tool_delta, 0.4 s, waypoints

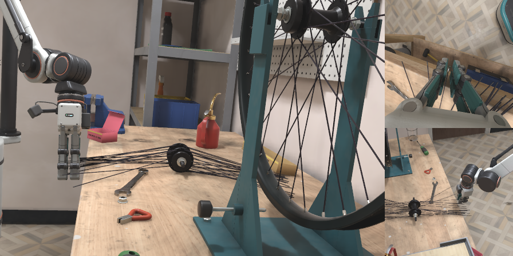R -269 279 944, 11 95 -30, -20 31 93, 13. Camera 275, 1 15 99, 100 -10 0

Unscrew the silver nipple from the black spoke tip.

R499496502419500485500
